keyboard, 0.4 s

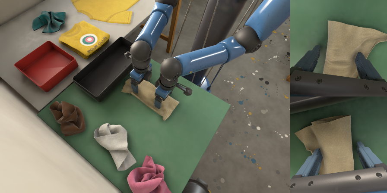R -10 686 433, 0 100 -1, 60 0 80, 84. L 93 686 354, -1 100 0, -60 0 -80, 86. Base. Camera 1503, 1 88 47, 100 -1 0

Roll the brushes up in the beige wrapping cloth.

R> s1 x6 L> f1 s1 x6
